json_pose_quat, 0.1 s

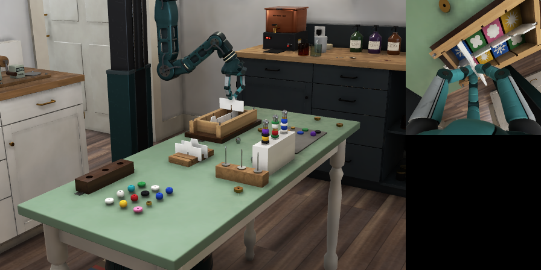R 380 4 136, -2 -6 -100, -97 -26 3, 2, tips 0 -8 151, 11 6 153, -6 4 152. Base. Camera 980 -2064 644, -32 90 -30, 94 33 -2
{"arm": {"position": [0.380, 0.004, 0.136], "rotation": [0.031, 0.793, -0.608, 0.012], "gripper": 0.002, "thumb": [0.000, -0.008, 0.151], "index": [0.011, 0.006, 0.153], "middle": [-0.006, 0.004, 0.152]}, "base": [0.000, 0.000, 0.000]}

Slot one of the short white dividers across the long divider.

{"arm": {"position": [0.379, 0.004, 0.135], "rotation": [0.035, 0.793, -0.608, 0.014], "gripper": 0.000, "thumb": [0.000, -0.003, 0.149], "index": [-0.002, 0.000, 0.146], "middle": [0.004, -0.002, 0.146]}}
